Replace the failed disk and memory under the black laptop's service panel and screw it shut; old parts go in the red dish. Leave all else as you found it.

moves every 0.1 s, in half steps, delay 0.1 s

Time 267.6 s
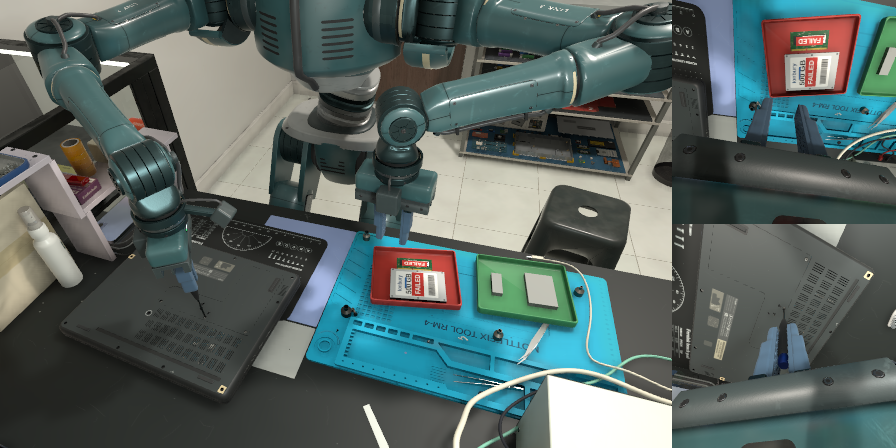C543 R439629356500600501515501401010e393559413 L520624374502600502593499462028e591551378

R500508500501622501500e501504499
R500508500501622501500e501504499
R499508501500622500500e497500503
R500508500500622500500
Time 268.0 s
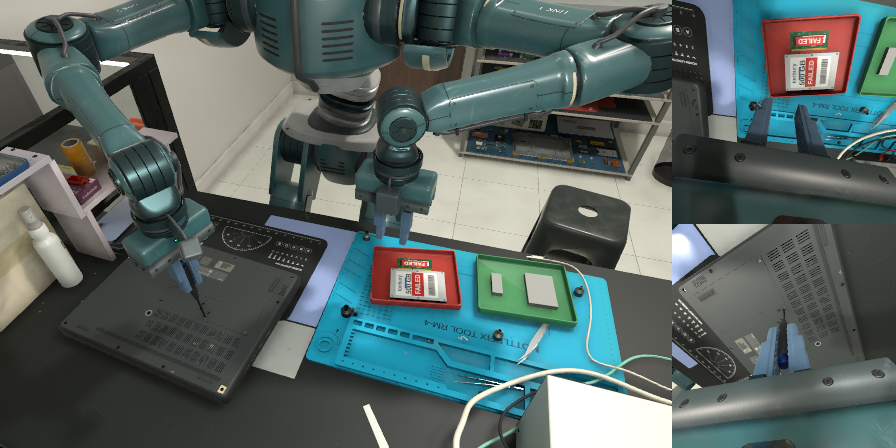C543 R439629355500600501425501434010e393558413 L520624374502600502593499462028e591551378

R500508500501622501500
R500506500501624501500
R500506500501622501500
R500506500501622501500
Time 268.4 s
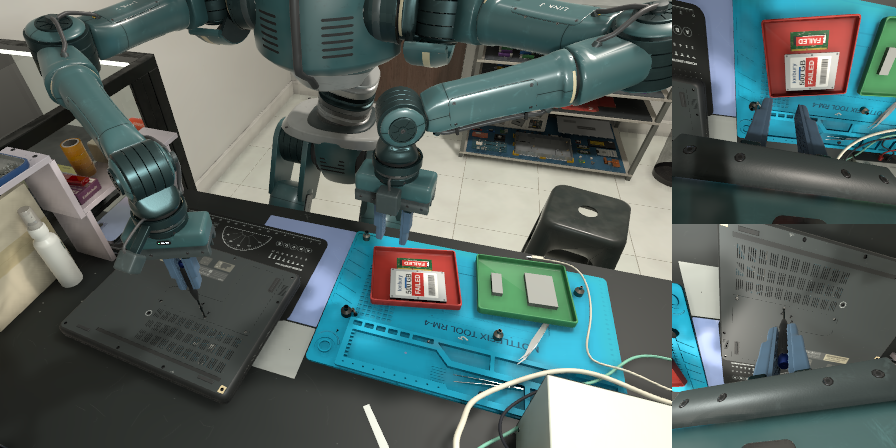C543 R439630356500600500401500516010e393558413 L520624374502600502593499462028e591551378

R500506500501622501500
R500506500501622501500e500496500
R500506500500622500500
R501506501501624501500
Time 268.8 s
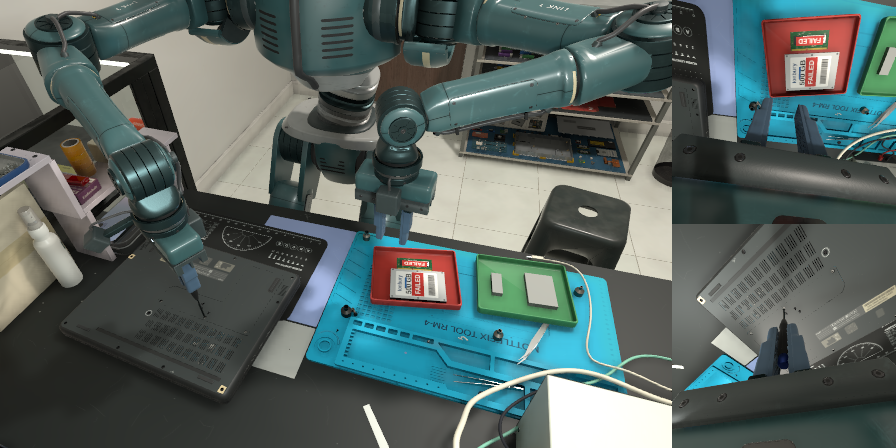C543 R439630355500600501441499580010e393558413 L520624374502600502593499462028e591551378

R501506501501622501500
R500506500501622501500
R500506500500614500500
R500498500500574500500
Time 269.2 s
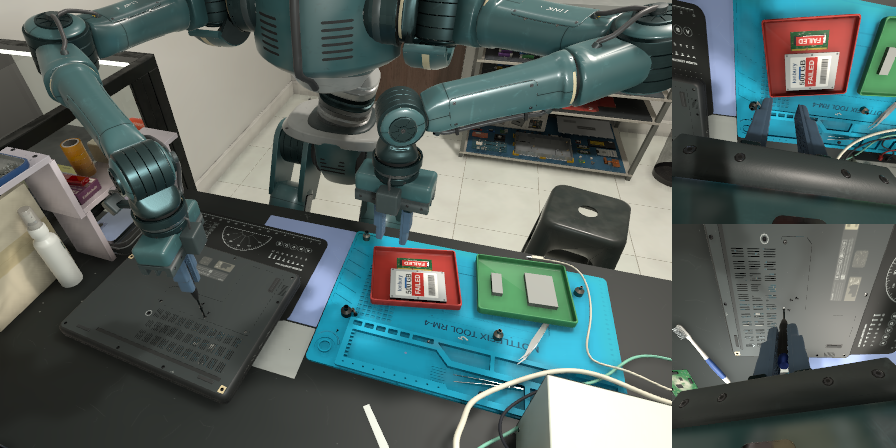C543 R439630356500600501525499597010e393557413 L520624374502600502593499462028e591552378

R500492500500520500500
R500492500500456500500
R500494500499408499500
R500498500500384497500
